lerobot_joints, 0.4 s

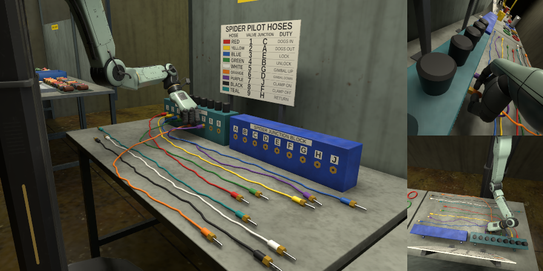R joints -37 10 81 -34 -98 114, 513 177 54, 12 8 -99, 23 -97 -5, 3, tips 22 39 129, 25 70 131, 8 54 76, -13 52 67. Torso joints 813. Base. Camera 62 -1089 415, 36 89 -29, 93 -38 0
{"j1.pos": -37.3, "j2.pos": 10.1, "j3.pos": 81.2, "j4.pos": -34.2, "j5.pos": -98.4, "j6.pos": 114.0, "grip.pos": 3, "thumb_x.pos": 21.9, "thumb_y.pos": 39.3, "thumb_z.pos": 128.6, "index_x.pos": 24.9, "index_y.pos": 69.8, "index_z.pos": 131.3, "middle_x.pos": 7.8, "middle_y.pos": 53.5, "middle_z.pos": 75.7, "ring_x.pos": -13.3, "ring_y.pos": 52.2, "ring_z.pos": 67.5, "t1.pos": 813.3, "forward.pos": 0.0, "left.pos": 0.0, "turn_left.pos": 0.0}

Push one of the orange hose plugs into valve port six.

{"j1.pos": -39.4, "j2.pos": 4.7, "j3.pos": 87.8, "j4.pos": -35.0, "j5.pos": -98.3, "j6.pos": 114.6, "grip.pos": 0, "thumb_x.pos": 22.2, "thumb_y.pos": 42.8, "thumb_z.pos": 128.5, "index_x.pos": 24.4, "index_y.pos": 69.3, "index_z.pos": 130.3, "middle_x.pos": 7.8, "middle_y.pos": 52.5, "middle_z.pos": 89.2, "ring_x.pos": -13.3, "ring_y.pos": 48.2, "ring_z.pos": 79.5, "t1.pos": 813.3, "forward.pos": 0.2, "left.pos": 0.0, "turn_left.pos": 0.0}
